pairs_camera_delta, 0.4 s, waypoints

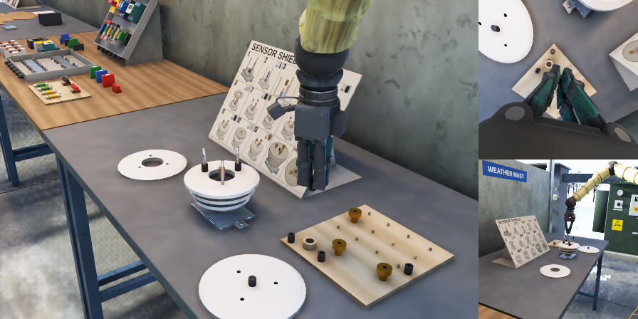R 134 31 884, 2 89 45, 44 -41 80, 7. Camera 555, 0 -90 -43

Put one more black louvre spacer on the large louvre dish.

position x=-140 y=-67 z=+32 rotation rx=+1.2 ry=-6.5 rz=-3.3 grip=-7
